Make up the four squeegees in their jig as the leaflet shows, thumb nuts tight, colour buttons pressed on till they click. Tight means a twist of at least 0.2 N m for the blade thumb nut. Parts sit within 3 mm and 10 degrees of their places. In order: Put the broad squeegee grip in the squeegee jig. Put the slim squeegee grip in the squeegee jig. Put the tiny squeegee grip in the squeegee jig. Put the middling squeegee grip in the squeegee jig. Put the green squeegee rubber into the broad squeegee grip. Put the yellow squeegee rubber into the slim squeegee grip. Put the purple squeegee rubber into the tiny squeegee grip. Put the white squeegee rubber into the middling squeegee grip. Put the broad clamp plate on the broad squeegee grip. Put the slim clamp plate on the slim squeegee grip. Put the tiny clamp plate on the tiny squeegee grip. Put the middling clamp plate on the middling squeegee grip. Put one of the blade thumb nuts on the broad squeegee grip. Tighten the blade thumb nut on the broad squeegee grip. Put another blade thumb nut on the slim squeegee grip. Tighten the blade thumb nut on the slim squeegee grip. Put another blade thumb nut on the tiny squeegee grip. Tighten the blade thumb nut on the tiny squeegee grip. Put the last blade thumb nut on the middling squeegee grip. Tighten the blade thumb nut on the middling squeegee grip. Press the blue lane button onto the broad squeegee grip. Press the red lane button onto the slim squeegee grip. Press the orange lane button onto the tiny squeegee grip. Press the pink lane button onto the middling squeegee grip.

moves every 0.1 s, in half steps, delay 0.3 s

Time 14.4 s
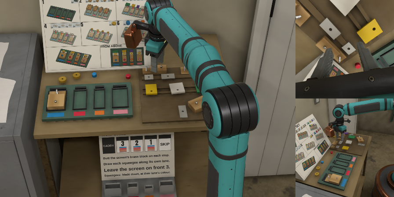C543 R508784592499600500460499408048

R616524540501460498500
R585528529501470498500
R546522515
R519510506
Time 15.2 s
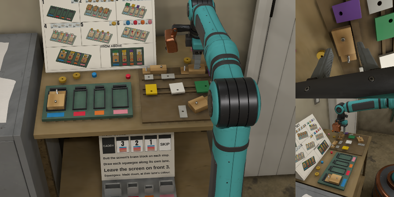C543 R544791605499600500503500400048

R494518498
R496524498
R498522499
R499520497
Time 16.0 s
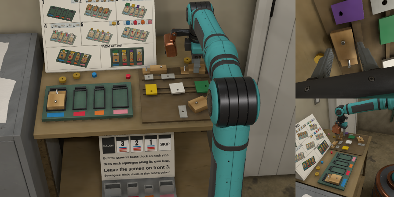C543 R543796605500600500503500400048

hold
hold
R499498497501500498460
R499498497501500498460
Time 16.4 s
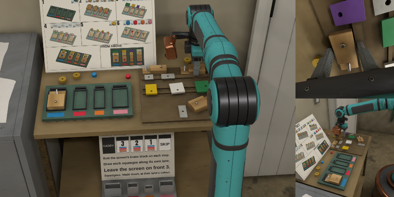C543 R543798605500600500503500400048

R499498497500500500461
hold
hold
hold
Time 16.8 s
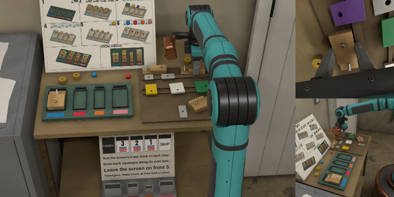C543 R543798605500600500503500400039

hold
hold
R497498497
R495498496
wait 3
R501484498
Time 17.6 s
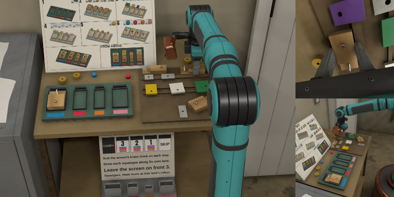C543 R543798605500600500503500400039

R497470497500502500500
R480454490500510500500
R454450481502520501500
R419454466501534498500
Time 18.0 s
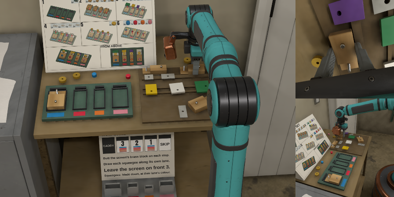C543 R543798605500600500503500400039

R389460454500544500500
R371468446500554500500
R365476444501556503500
R364482441499558502500
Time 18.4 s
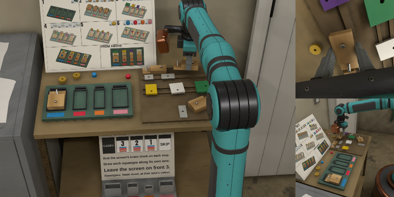C543 R534790601500600500489500401039

R364486441499558502500
R364490441499558502500
R363494443499558502500
R363496443499558502500
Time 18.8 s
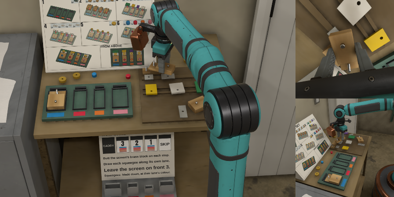C543 R514786593500600500461501408039

R363498443499558502500
R363500443502558501500
R363504443502558501500
R363506443499558502500
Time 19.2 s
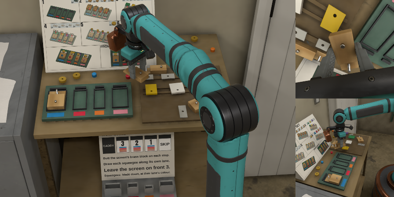C543 R487785582500600500428500431039

R365512444499558502500
R367516444499558502500
R373526447499554502500
R397532457499544502500
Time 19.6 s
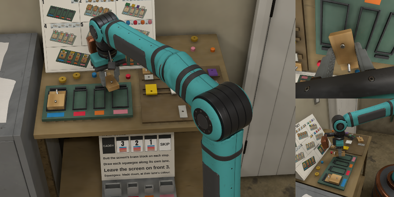C543 R463786572501600500408501460039

R428534470499530502500
R465524485
hold
hold
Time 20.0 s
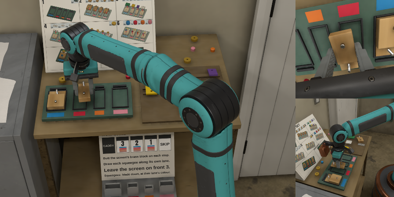C543 R442791563501600500401501489039

hold
R501498498
hold
R503502499
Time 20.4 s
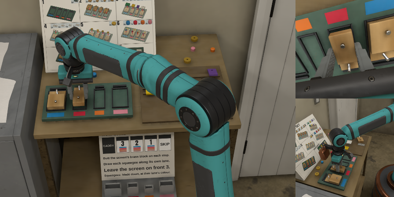C543 R439793562500600500400500494039

R504504500
R504508500
R503510499
R503512499
R503510499
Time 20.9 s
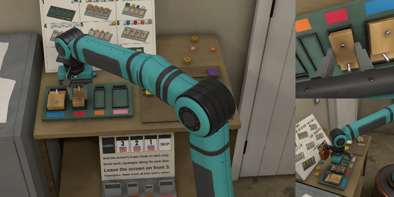C543 R439794562500600500400500493039

hold
hold
hold
R501498498502502501514
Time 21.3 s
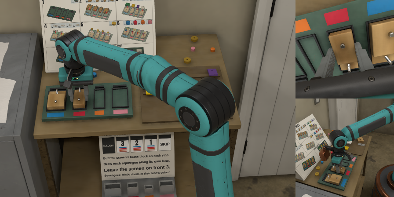C543 R439796562500600500400500493039

R501498498502502501510
hold
hold
hold
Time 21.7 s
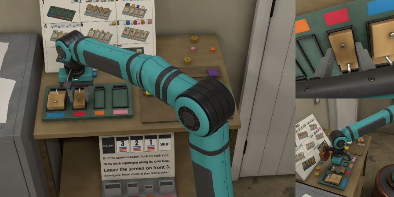C543 R439796562500600500400500494052

hold
hold
hold
R506496502
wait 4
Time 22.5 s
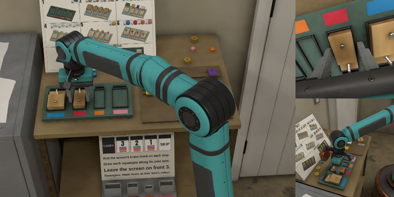C543 R439796562500600501400500494049

R503486499
R503474499
R503460499
R506456500500496500500
R527454513500484500500
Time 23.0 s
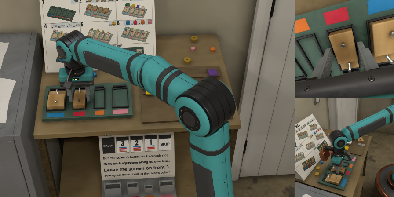C543 R440796563500600501400500494049

R552458531500466500500
R589466552500444500500
R613476567500428500491
R626484577500418500500
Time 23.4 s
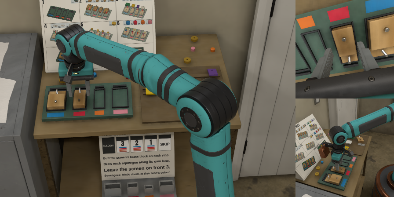C543 R440789563500600501400500492049

R632490579500416500500
R632496579501414498500
R632500579501414498500
R632502579501414498500
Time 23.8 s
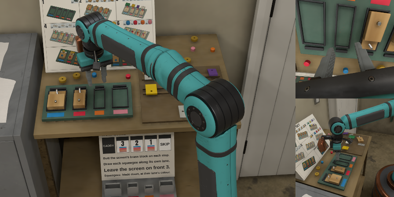C543 R458785574499600500411500454040

R630506578501416498500
R630512578501416498500
R624518576501418498500
R606526564501430498500
